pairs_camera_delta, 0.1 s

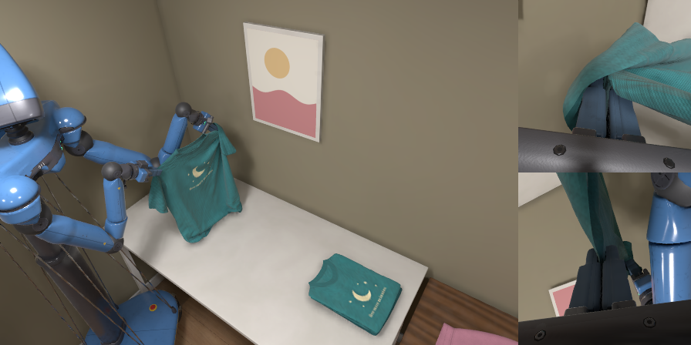R -444 -4 1555, 55 0 84, -70 -55 46, 6. L -211 -207 1775, 59 33 74, -47 88 -2, 7. Base. Camera 2286, -8 -77 -64

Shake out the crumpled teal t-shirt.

R: position x=+19 y=+33 z=+5 rotation rx=-2.5 ry=-1.1 rz=+3.2 grip=-6 | L: position x=+19 y=+33 z=+5 rotation rx=+0.2 ry=+0.0 rz=+4.0 grip=-6 | base forward=+0 left=+0 turn_left=+0.0
